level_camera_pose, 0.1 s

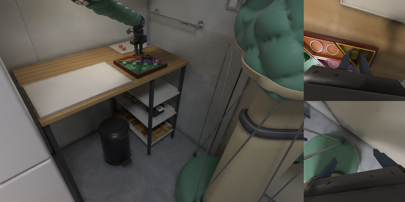R 765 956 635, -1 92 40, 100 1 -1, 110. L -74 515 1204, 0 100 0, 74 0 67, 28. Base. Camera 1405, 2 62 79, 100 -4 0
R691739409499592540600501499110 L481629551500600500574500567028 B500500500

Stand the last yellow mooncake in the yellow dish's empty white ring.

L481629551500600500574500567040
